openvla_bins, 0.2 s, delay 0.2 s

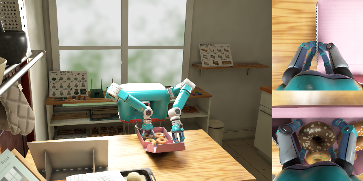R 85 363 1984, 0 97 26, 83 15 -53, 98, tips 0 -56 123, 56 0 123, 0 55 123, -56 0 123. L 289 356 1723, 11 95 -30, -57 -19 -80, 3, tips 0 7 123, 9 0 124, 0 -10 123, -8 0 123. Base. Camera 891, 2 -96 -27

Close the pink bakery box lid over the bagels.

128 128 128 128 128 128 196 128 129 129 128 128 128 128 128 128 129 128 128 121 107 146 117 128 126 0 128 128 128 128 128 128 128 128 128 128 128 128 128 128 128
